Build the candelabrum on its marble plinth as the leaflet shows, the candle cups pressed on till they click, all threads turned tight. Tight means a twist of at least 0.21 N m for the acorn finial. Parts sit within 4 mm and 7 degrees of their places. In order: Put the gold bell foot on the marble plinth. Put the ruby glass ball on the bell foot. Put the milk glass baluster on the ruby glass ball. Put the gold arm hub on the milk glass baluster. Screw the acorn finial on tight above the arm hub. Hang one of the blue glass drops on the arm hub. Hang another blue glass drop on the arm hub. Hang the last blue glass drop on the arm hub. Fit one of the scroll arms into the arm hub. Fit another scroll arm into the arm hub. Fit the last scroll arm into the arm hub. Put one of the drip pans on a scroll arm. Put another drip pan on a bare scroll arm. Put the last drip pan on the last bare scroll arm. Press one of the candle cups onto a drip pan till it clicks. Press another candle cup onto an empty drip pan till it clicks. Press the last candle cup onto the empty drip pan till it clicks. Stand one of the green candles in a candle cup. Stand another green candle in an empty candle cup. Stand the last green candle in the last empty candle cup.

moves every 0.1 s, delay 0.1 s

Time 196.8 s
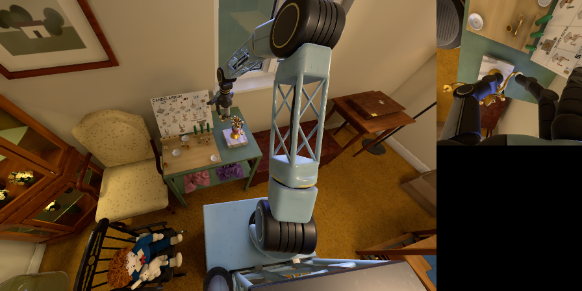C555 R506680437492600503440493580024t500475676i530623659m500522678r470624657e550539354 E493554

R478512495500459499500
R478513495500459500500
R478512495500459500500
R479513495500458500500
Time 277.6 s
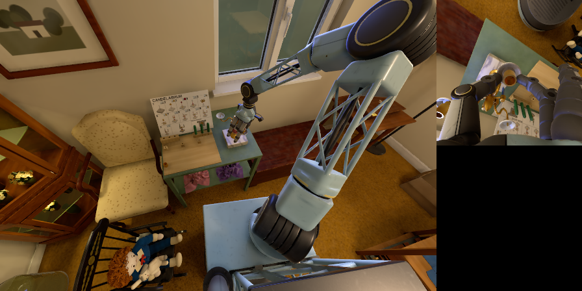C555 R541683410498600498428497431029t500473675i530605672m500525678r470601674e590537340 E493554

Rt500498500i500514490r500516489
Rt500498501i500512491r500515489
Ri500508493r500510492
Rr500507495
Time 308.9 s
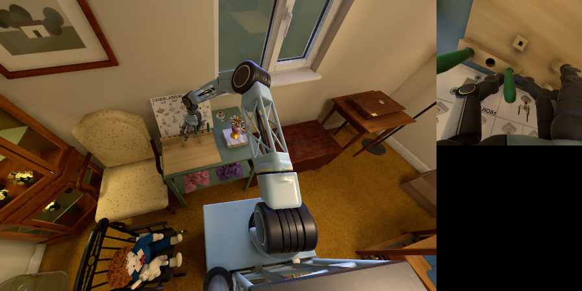C555 R458725445498600498424497435013t500480675i530607671m500516677r470609670e533589385 E493554

R500488500i500494503r500493504
R501478500
R503468499i500498501r500495502
R511460495i500497501r500496502
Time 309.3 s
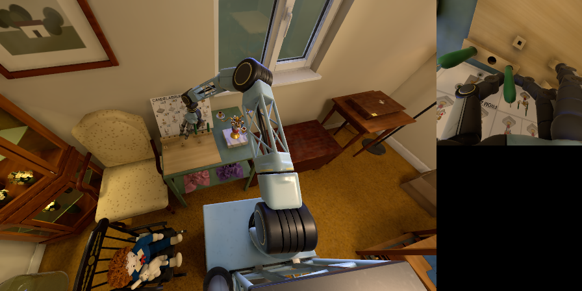C555 R459719445498600499424498435013t500480675i530600674m500516677r470602673e534586384 E493554

R523452490i500496501r500496502
R536449486i500497501r500495502
R543451483499501500500i500497501e540455478
R548456480e542458476
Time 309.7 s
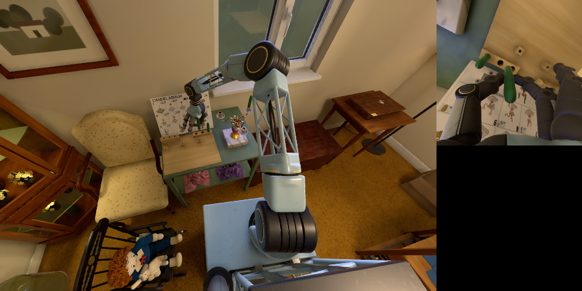C555 R469701440498600499424498435013t500480675i530597675m500516677r470596676e542571378 E493554

R550460479499501500500
R553462478
R553463478499501500500
R554465478
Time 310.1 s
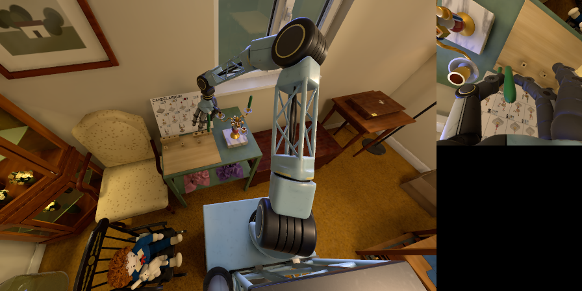C555 R489685432497600500424498436013t500480675i530595676m500516677r470595676e558554367 E493554

R555466478499501499500
R556467477499501499500
R556468477e534471458
R556470477499501500500
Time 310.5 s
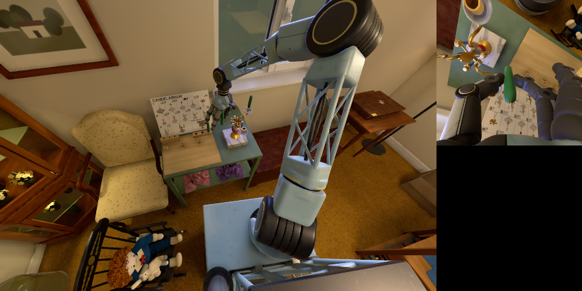C555 R510671423498600500423498437013t500480675i530595676m500516677r470595676e572539351 E493554

R557472477
R556478477499501500500
R552485478
R541496483
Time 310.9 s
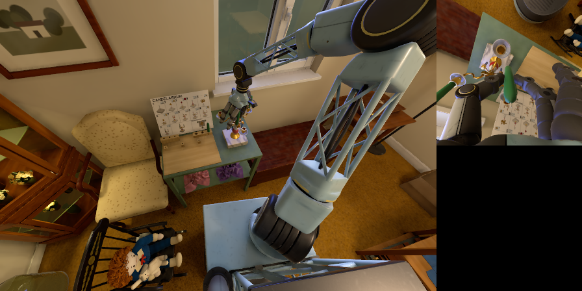C555 R532661414498600500422498437013t500480675i530595676m500517677r470595676e583529333 E493554

R525506490
R510511496
R503509499
R501504500
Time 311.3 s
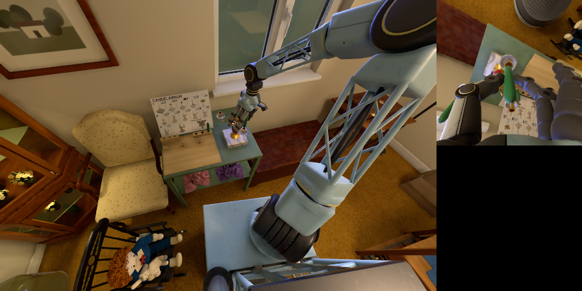C555 R541663410497600499422498437013t500480675i530595676m500516677r470595676e587526326 E493554

R500501500
hold
hold
hold
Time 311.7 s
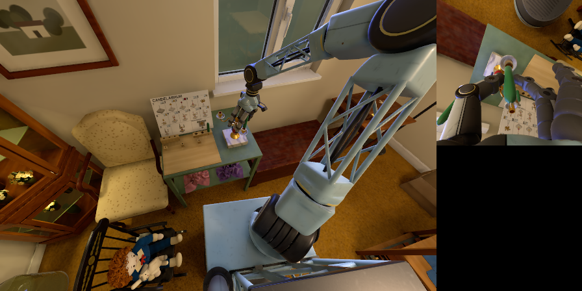C555 R541664410498600499422498438013t500480675i530595676m500516677r470595676e587527327 E493554

hold
R500503499
R499506499
R499508499
R499507500
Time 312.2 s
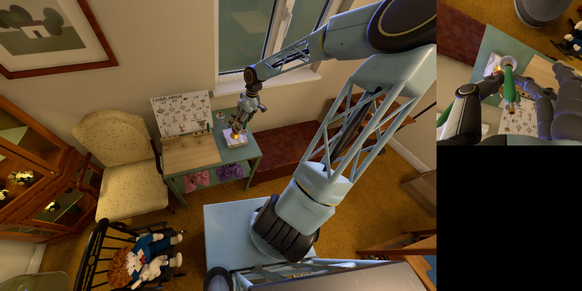C555 R541665410498600499422498438013t500480675i530595676m500516677r470595676e587527328 E493554

R500505500
R500503500
R500504500
R500505500
